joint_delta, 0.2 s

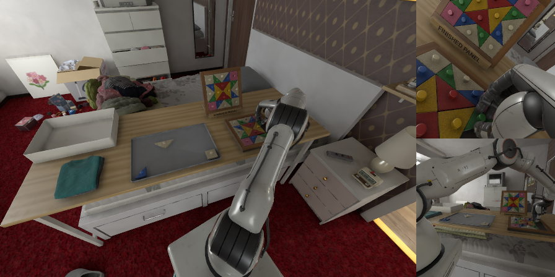R joints 61 55 58 28 60 -96, 548 -613 43, 6 0 -100, 99 -10 6, 14, tips 21 48 177, 34 83 178, 9 84 178, -14 58 86, -31 57 77. Torso joints 460. Base. Camera 11 113 728, 60 -35 -72, -50 -86 0

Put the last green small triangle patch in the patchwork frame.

R500499498498502501502t500500500i500503500m500502500r500500501l500499501 B500500500
